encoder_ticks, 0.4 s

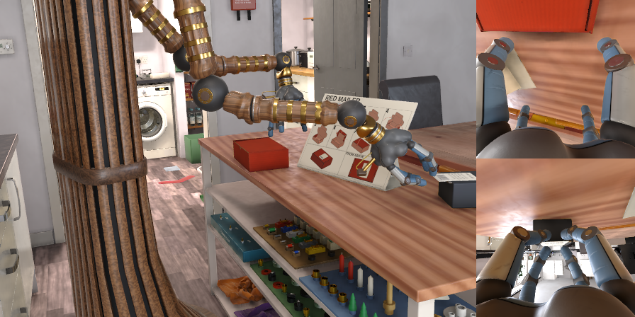R joints 24 4 29 83 19 -41 -69, 558 -737 86, 61 -43 -66, 79 25 56, 35, tips 0 -26 179, 28 0 180, 0 28 179, -29 0 179. L joints -19 32 5 57 14 -89 -55, 727 -29 112, -7 -29 -96, -37 90 -24, 195, tips 0 110 179, 110 0 179, 0 -110 179, -110 0 179. Torso joints 666. Base. Camera -727 -1536 512, 59 77 -24, 79 -62 -5
2324,2095,2379,2995,2262,1577,1261,35,0,-26,179,28,0,180,0,28,179,-29,0,179,1836,2418,2109,2699,2210,1033,1424,195,0,110,179,110,0,179,0,-110,179,-110,0,179,666,0,0,2048

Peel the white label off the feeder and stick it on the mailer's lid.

2339,2124,2379,2917,2336,1675,1163,24,0,-24,178,23,0,178,0,23,177,-24,0,178,1836,2418,2109,2698,2210,1034,1424,195,0,110,179,109,0,179,0,-110,179,-109,0,179,666,0,0,2048
